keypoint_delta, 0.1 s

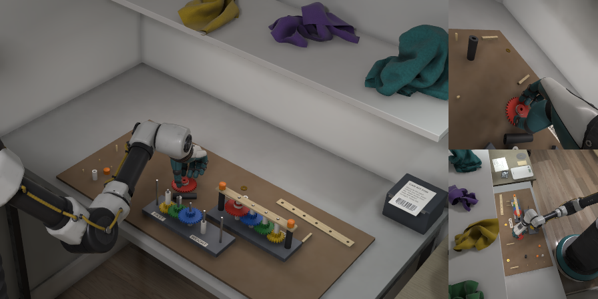R -46 1229 1522, 0 100 0, 32 0 95, 31, tips 15 24 125, 21 70 126, 4 70 125, -12 71 122, -28 72 109. Base. Camera 1263, 3 60 80, 100 -5 0

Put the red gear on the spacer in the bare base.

R500505500502500504499500495t500500500i500500500m500500500r500500500l500500500 B500500500
